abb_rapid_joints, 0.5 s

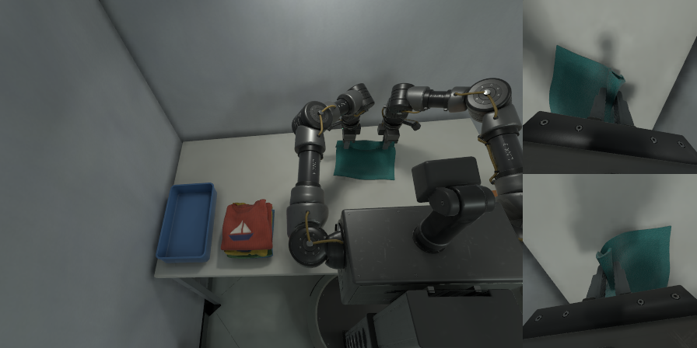R joints 107 5 -122 77 -63 23 78, 594 -97 71, 0 0 -100, -100 10 0, 15. L joints 103 -1 -117 64 -70 23 60, 612 61 71, 0 0 -100, 100 -10 0, 15. Torso joints 635. Base. Camera -182 278 1074, 55 13 -83, 1 -99 -14
T_ROB_R: MoveAbsJ [106.8,4.8,-122.2,77.0,-63.4,23.1,78.5], vmax, fine, tool0;
T_ROB_R: g_MoveTo 14.9;
T_ROB_L: MoveAbsJ [102.7,-1.3,-117.2,63.7,-70.5,23.5,60.3], vmax, fine, tool0;
T_ROB_L: g_MoveTo 14.8;
Set_torso [635.5];
Set_base [0.0,0.0,0.0];

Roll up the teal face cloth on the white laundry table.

T_ROB_R: MoveAbsJ [108.2,5.4,-121.2,78.7,-64.3,23.4,79.3], vmax, fine, tool0;
T_ROB_R: g_MoveTo 14.8;
T_ROB_L: MoveAbsJ [104.0,-0.4,-116.0,65.9,-71.5,23.4,61.3], vmax, fine, tool0;
